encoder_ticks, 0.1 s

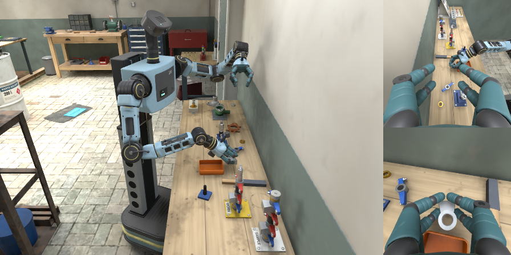R joints 9 29 -29 113 29 -53 91, 523 -90 69, 63 44 -64, 58 -82 0, 1, tips 19 -11 127, 19 7 126, -19 19 130, -19 -19 130. L joints 58 47 -27 110 98 -83 73, 488 119 381, 27 -74 -62, -94 -34 0, 43, tips 19 29 131, 19 -30 131, -19 -30 131, -19 30 131. Torso joints 712. Base. Camera 780 -1151 800, -36 81 -46, 91 40 -1
2145,2376,1718,3331,2377,1440,3087,1,19,-11,127,19,7,126,-19,19,130,-19,-19,130,2708,2588,1743,3303,3162,1105,2877,43,19,29,131,19,-30,131,-19,-30,131,-19,30,131,712,0,0,2048

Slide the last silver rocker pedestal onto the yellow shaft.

2082,2363,1806,3406,2240,1373,3228,1,19,-12,128,19,6,126,-19,6,126,-19,-6,126,2708,2588,1743,3302,3162,1105,2877,43,19,29,131,19,-29,131,-19,-31,131,-19,30,131,712,0,0,2048
